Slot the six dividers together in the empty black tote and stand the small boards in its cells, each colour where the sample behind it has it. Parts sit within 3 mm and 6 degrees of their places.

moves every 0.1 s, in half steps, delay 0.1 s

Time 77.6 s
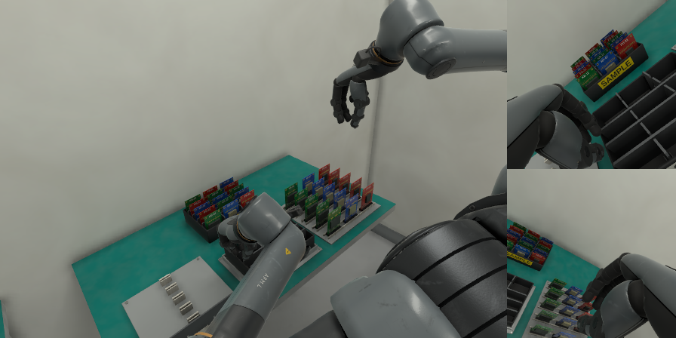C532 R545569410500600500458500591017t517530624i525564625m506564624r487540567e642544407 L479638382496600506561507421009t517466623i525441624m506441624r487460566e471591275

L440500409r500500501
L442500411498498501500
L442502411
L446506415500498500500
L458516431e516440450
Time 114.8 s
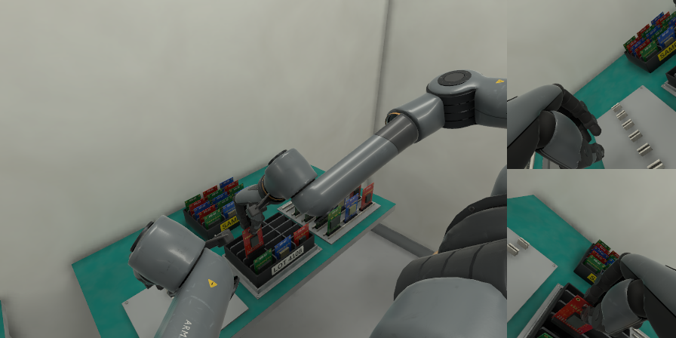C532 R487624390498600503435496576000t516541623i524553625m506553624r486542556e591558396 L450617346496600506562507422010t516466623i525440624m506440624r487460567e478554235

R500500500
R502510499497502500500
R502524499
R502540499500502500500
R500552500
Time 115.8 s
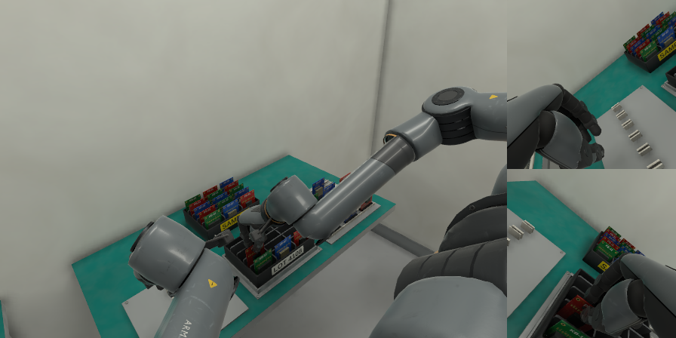C532 R488639390498600502436497577000t516541623i524553625m506553624r486542556e589566393 L450617346496600506562507422010t516466623i525440624m506440624r487460567e478554235

hold
hold
hold
R502500499t501509497i500494498m500496498
R502502499t500501500i500499500m500499500
Rt500499500i500501500m500501500
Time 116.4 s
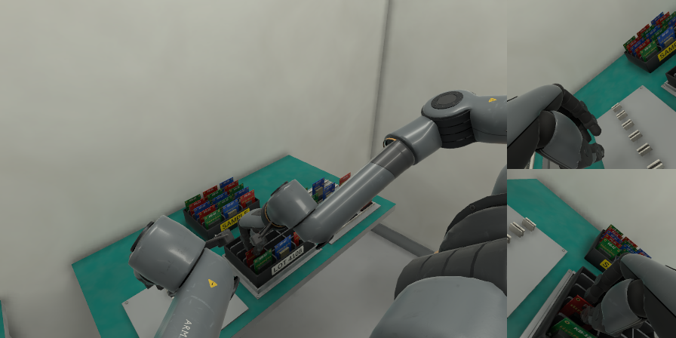C532 R488641390498600502436497577000t516540623i524553625m506553624r486542556e589567393 L450617346496600506562507422010t516466623i525440624m506440624r487460567e478554235

Rt500499500i500502500m500502500
R500500500t500498500i500502500m500503500
R498494501t500498500i500503500m500503500
R498478501t500497500i500503500
R503464503i500503500r500499503
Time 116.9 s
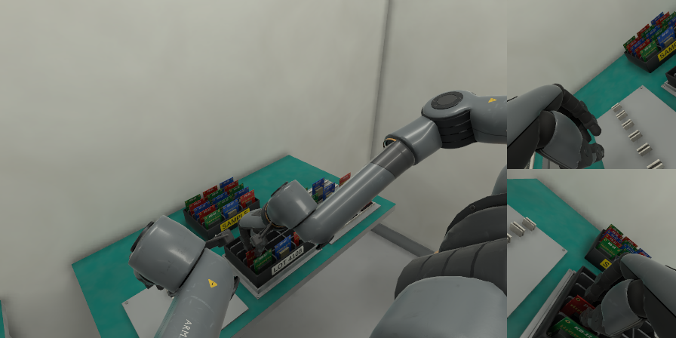C532 R488641390498600502436497577003t516537624i524556625m506557624r486542556e589567393 L450617346496600506562507422010t516466623i525440624m506440624r487460567e478554235

R511458517m500501500r500498506
R522460533t501499500m500501500r500498507e525470524
R538474559r500499506e541472531
R551490580500500500500r500500504e556484534
R557498591501502502500r500500503e566488533
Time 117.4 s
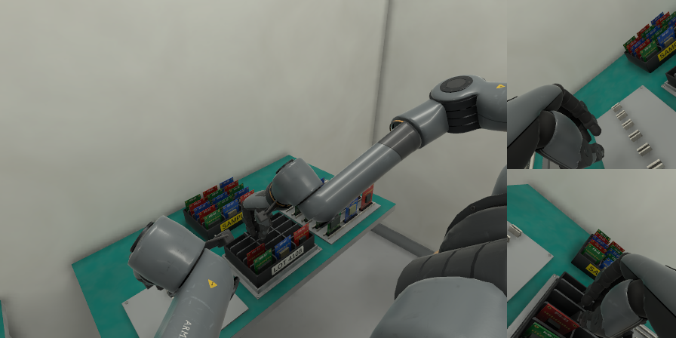C532 R491631395497600502436497577007t517535624i525559625m506558624r487540563e595561398 L450617346496600506562507422010t516466623i525440624m506440624r487460567e478554235

R558500592
R558500592
R558500589503500500500
R557500591e554488515
R557500591501502502500e551486512
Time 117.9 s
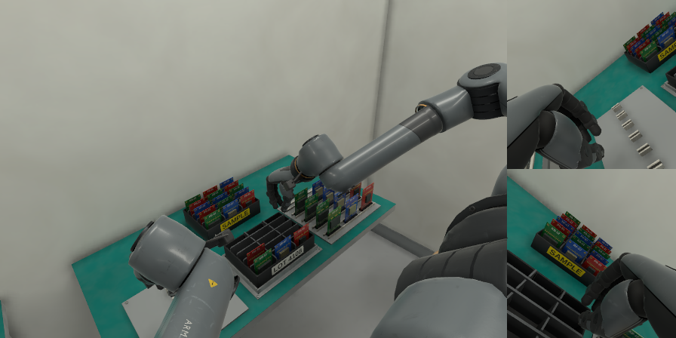C532 R508631421497600504437495577007t517535624i525559625m506559624r487540566e613559405 L450617346496600506562507422010t516466623i525440624m506440624r487460567e478554235

R557500591501502502500e549488509
R554504585
R541514565501500502500
R526524541
R512518518
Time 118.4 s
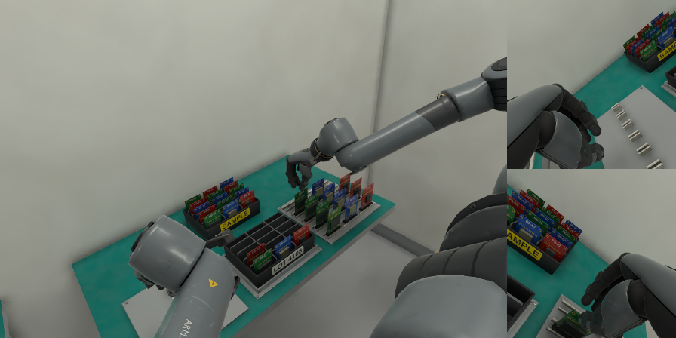C532 R521632442496600505437494578008t517535624i525559625m506559624r487540566e625557407 L450617346496600506562507422010t516466623i525440624m506440624r487460567e478554235

hold
hold
R500500500
R500504500t500503500i500495499m500498500
R498526501t500505500i499493499m500496500
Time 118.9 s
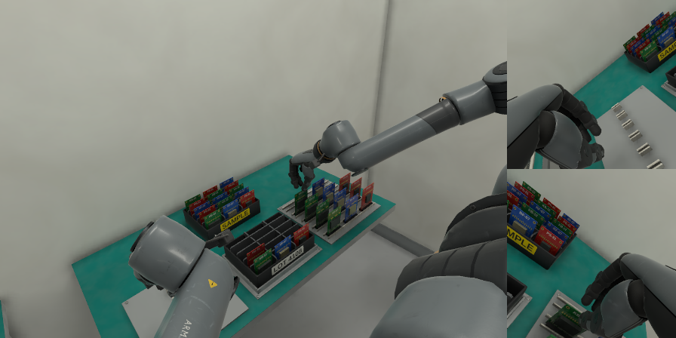C532 R524635446495600505437493578008t517535624i525559625m506559624r487540566e625558407 L450617346496600506562507422010t516466623i525440624m506440624r487460567e478554235

R497544500t500505500m500496500
R499534498t500505500i500496500m500495500
R500516500t500501499i500499500m500501500
Rt501508497i500496498m500498498r500500499
Rt502515494i499493497m500495497r500500497
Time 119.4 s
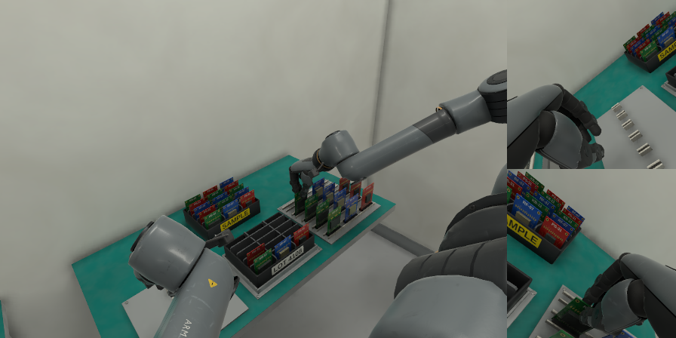C532 R523641446495600505437493578000t517538624i524554625m506554625r487540566e624563407 L450617346496600506562507422010t516466623i525440624m506440624r487460567e478554235

Rt502518493i499491496m500492496
R500496500r500500497
R500476500r500500497e501476504
R500450500i499491496r500500497
R502424499502500499500r500500497
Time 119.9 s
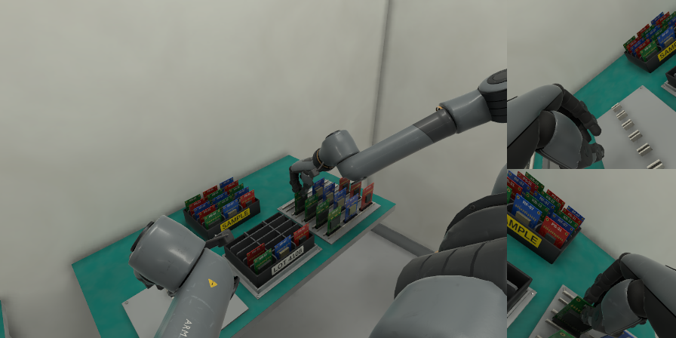C532 R523641446496600505437493578000t517541623i524553624m506554624r487540563e624561407 L450617346496600506562507422010t516466623i525440624m506440624r487460567e478554235

R499408496
R493408485r500501497
R485424466e501454502
R470458439499500498500e484470500
R458484418499498498500r500501499
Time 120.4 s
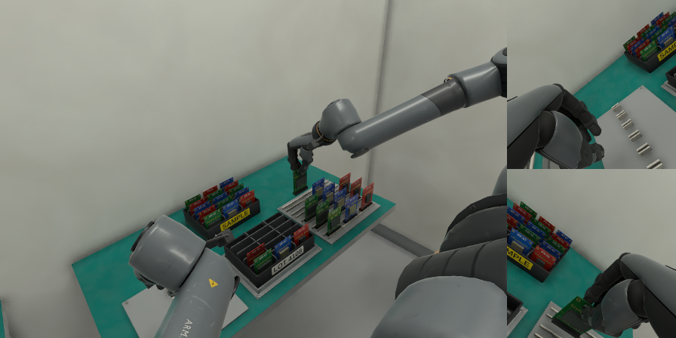C532 R522619442496600506437493578000t517541623i524553624m506554624r487541558e627549408 L450617346496600505562507422010t516466623i525440624m506440624r487460567e478554235

R453500409496498498500
R452500407
R455500408499498498500e451504494
R455500408499498498500m500494497r500501499e445500491
R455504408499498498500e443504485
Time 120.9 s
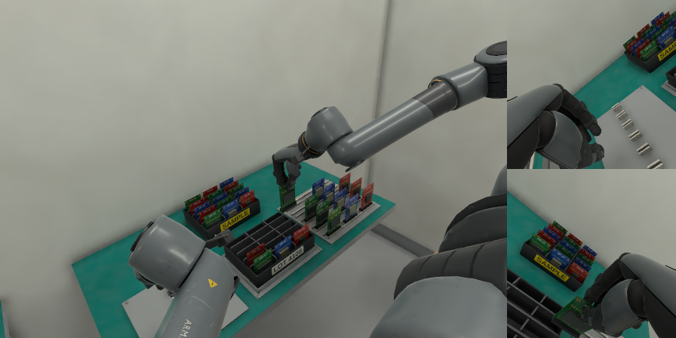C532 R511617421496600504437495577000t517541623i524553624m506554624r487542557e616549407 L450617346496600505562507422010t516466623i525440624m506440624r487460567e478554235

R457514414e442512483
R469528437497498500500e454518486
R483538467
R495528488
hold
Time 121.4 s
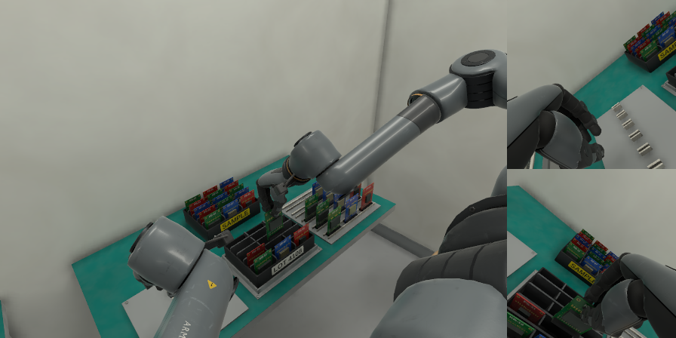C532 R501621401498600502435497576000t517541623i524553624m506554624r486543556e603552403 L450617346496600506562507422010t516466623i525440624m506440624r487460567e478554235

hold
hold
R500510497500504500500
R500524497500508500500
R502542499
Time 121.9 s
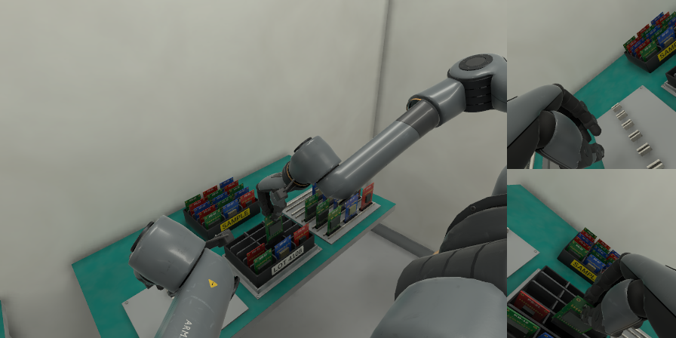C532 R500624400497600502436497577000t517541623i524553624m506554624r486543556e603554403 L450617346496600506562507422010t516466623i525440624m506440624r487460567e478554235

R501554502
R501556502
R500548500e492520494
R502538499
R499524498
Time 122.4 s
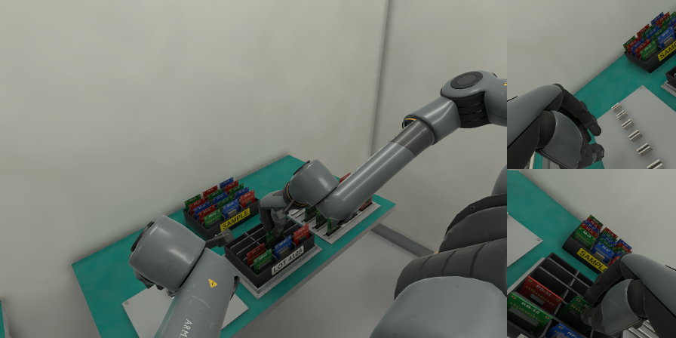C532 R501637400498600502438497578000t517541623i524553624m506554624r486543556e601561401 L450617346496600506562507422010t516466623i525440624m506440624r487460567e478554235

R501512502
hold
hold
hold
R502502499t502508497i500495498m500497498
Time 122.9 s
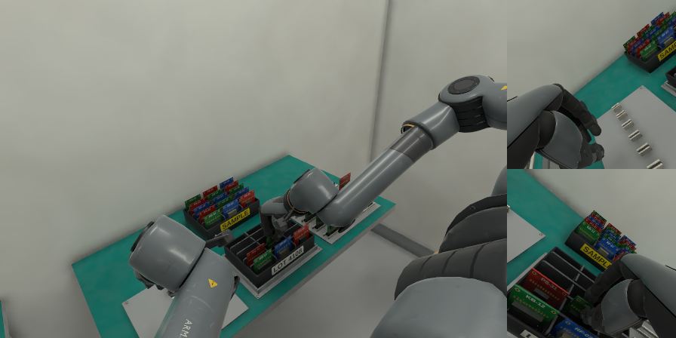C532 R501641400498600502438497578000t517541623i524553624m506554624r486543556e601563400 L450617346496600506562507422010t516466623i525440624m506440624r487460567e478554235

R502504499t501500500i500499500m500499500
Rt500499500i500501500m500501500
R500500500t500499500i500502500m500502500
Rt500498500i500502500m500503500
R498494501i500502500
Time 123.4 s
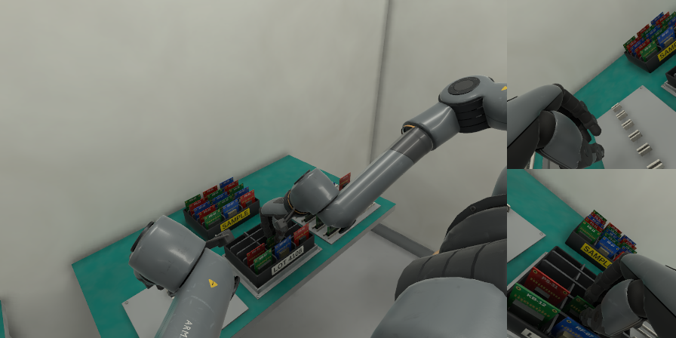C532 R501641400498600502438497578000t517538623i524555625m506555624r486543556e601563400 L450617346496600506562507422010t516466623i525440624m506440624r487460567e478554235

R498478501
R503462503t500498500i500502500m500501500r500499504
R511458517i500502500r500499505
R524460535t500498500i500502500m500501500r500499505
R541474562m500501501r500499505e548474520
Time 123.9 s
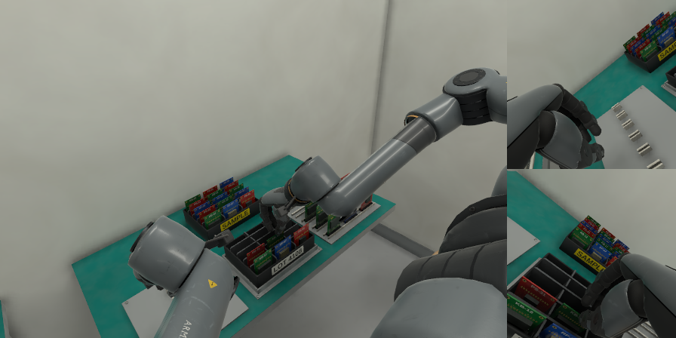C532 R502633402497600502438497578006t517536623i524558624m506558624r487542560e603560402 L450617346496600506562507422010t516466623i525440624m506440624r487460567e478554235

R554490585503500500500r500499505e559476521
R559498594r500499504
R562500594
R562498594501500502500r500500501
R561500592r500500501e556490508
